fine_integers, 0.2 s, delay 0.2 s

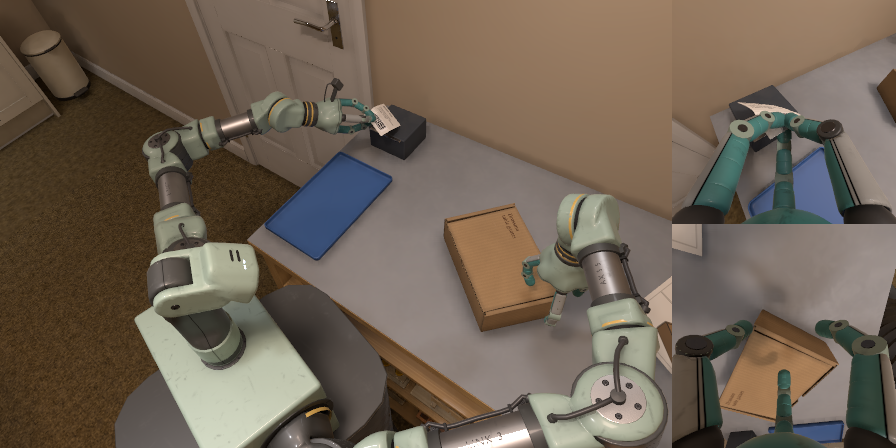R 561 -196 126, 0 0 -100, -89 46 0, 80, tips 0 -48 147, 42 24 147, -41 24 146. L 611 414 159, 85 -33 -41, -11 -88 46, 0, tips 0 7 146, 6 -2 146, -6 -3 147. Base. Camera 62 -367 978, 27 55 -79, 79 -59 -14
56088,-19582,12575,16351,-26776,-6,7979,0,-4813,14699,4156,2391,14694,-4115,2395,14639,61108,41378,15919,22988,1901,13406,0,0,724,14602,614,-237,14604,-629,-345,14674,0,0,0

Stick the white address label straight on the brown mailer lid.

56103,-19623,12563,16352,-26778,-10,4212,0,-2802,13253,2284,1389,13263,-2272,1301,13223,60276,28408,16981,22522,1812,10968,0,0,-102,14178,-523,271,13903,676,369,13866,-1,-12,-2
